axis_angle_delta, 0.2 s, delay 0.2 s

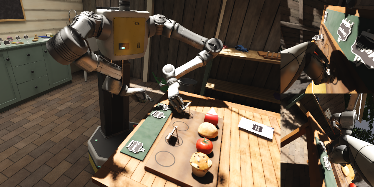R 376 -41 785, 44 33 -83, 0 93 37, 0, tips 27 85 103, 30 114 134, 5 43 70, -11 40 64. L 507 114 791, 56 32 -76, -54 84 -5, 29, tips 13 -16 134, 16 -74 135, 7 -48 67, -11 -47 60. Base. Camera 1065 -548 1286, -74 51 -44, 55 84 4

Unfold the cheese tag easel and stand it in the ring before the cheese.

right position: -2.0 2.7 0.1; rotation: 0.00 0.11 0.99 0.5; thumb: 0.0 0.1 0.0; index: 0.1 0.4 -0.3; middle: 0.0 0.0 -0.1; ring: 0.0 0.0 0.0
left position: 0.1 0.1 -1.2; rotation: 0.70 -0.72 0.00 2.2; gripper: 1.4; thumb: -0.1 -1.0 -0.1; index: 0.1 1.0 -0.2; middle: 0.0 0.0 0.0; ring: 0.0 0.0 0.0
base: 0.0 0.0 0.0
